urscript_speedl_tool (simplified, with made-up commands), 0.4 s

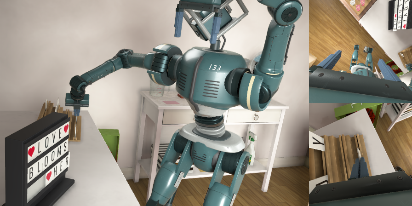R -331 579 1676, -9 86 49, 98 0 18, 2. L 127 81 1025, 0 100 0, -79 0 61, 110. Base. Camera 637, 3 28 96, 99 -11 0

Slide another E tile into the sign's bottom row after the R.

right: speedl(in_tool([0.048, 0.002, -0.097, 0.00, -0.02, 0.00]), a=5)
right: rq_move(255)
left: speedl(in_tool([0.000, 0.000, 0.000, 0.00, 0.00, 0.00]), a=5)
left: rq_move(0)
set_base([0.000, 0.000, 0.000])
